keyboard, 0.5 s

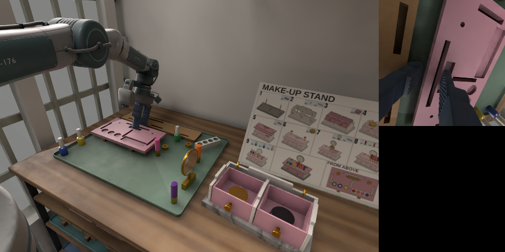R -208 445 776, -18 92 -35, -42 -39 -82, 34. Base. Camera 483, 2 49 87, 100 -4 0

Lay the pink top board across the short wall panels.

> f3 x34
